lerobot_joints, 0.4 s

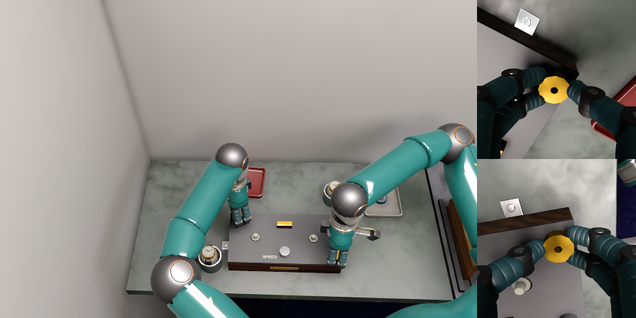R joints 133 50 -71 120 108 -92 -43, 377 -18 871, -1 1 -100, -80 59 1, 16, tips 0 -17 144, 12 17 146, -12 15 146. L joints 140 59 -96 83 -68 86 47, 588 144 872, 0 0 -100, 100 -7 0, 16, tips 0 17 144, 12 -17 146, -12 -16 146. Torso joints 293. Base. Camera -27 391 1963, 56 -24 -79, -45 -89 -4
{"right_j1.pos": 132.7, "right_j2.pos": 50.0, "right_j3.pos": -71.0, "right_j4.pos": 119.7, "right_j5.pos": 108.4, "right_j6.pos": -91.6, "right_j7.pos": -43.1, "right_grip.pos": 13, "right_thumb_x.pos": 0.0, "right_thumb_y.pos": -17.4, "right_thumb_z.pos": 144.4, "right_index_x.pos": 11.5, "right_index_y.pos": 16.6, "right_index_z.pos": 146.2, "right_middle_x.pos": -11.5, "right_middle_y.pos": 15.1, "right_middle_z.pos": 146.2, "left_j1.pos": 139.9, "left_j2.pos": 59.2, "left_j3.pos": -95.7, "left_j4.pos": 83.4, "left_j5.pos": -68.5, "left_j6.pos": 86.4, "left_j7.pos": 47.4, "left_grip.pos": 13, "left_thumb_x.pos": 0.0, "left_thumb_y.pos": 16.9, "left_thumb_z.pos": 144.2, "left_index_x.pos": 11.5, "left_index_y.pos": -16.8, "left_index_z.pos": 145.5, "left_middle_x.pos": -11.5, "left_middle_y.pos": -15.8, "left_middle_z.pos": 145.9, "t1.pos": 292.5, "forward.pos": 0.0, "left.pos": 0.0, "turn_left.pos": 0.0}

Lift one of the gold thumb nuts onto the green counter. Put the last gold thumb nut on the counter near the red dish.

{"right_j1.pos": 128.3, "right_j2.pos": 48.1, "right_j3.pos": -65.4, "right_j4.pos": 119.2, "right_j5.pos": 106.4, "right_j6.pos": -96.3, "right_j7.pos": -97.9, "right_grip.pos": 1, "right_thumb_x.pos": 0.0, "right_thumb_y.pos": 10.8, "right_thumb_z.pos": 129.7, "right_index_x.pos": 11.5, "right_index_y.pos": -8.5, "right_index_z.pos": 134.3, "right_middle_x.pos": -11.5, "right_middle_y.pos": -8.0, "right_middle_z.pos": 135.3, "left_j1.pos": 143.8, "left_j2.pos": 59.0, "left_j3.pos": -101.7, "left_j4.pos": 83.6, "left_j5.pos": -65.1, "left_j6.pos": 83.6, "left_j7.pos": 102.2, "left_grip.pos": 1, "left_thumb_x.pos": 0.0, "left_thumb_y.pos": -9.9, "left_thumb_z.pos": 129.4, "left_index_x.pos": 11.5, "left_index_y.pos": 4.6, "left_index_z.pos": 136.0, "left_middle_x.pos": -11.5, "left_middle_y.pos": 6.9, "left_middle_z.pos": 135.9, "t1.pos": 293.5, "forward.pos": 0.0, "left.pos": 0.1, "turn_left.pos": 0.0}
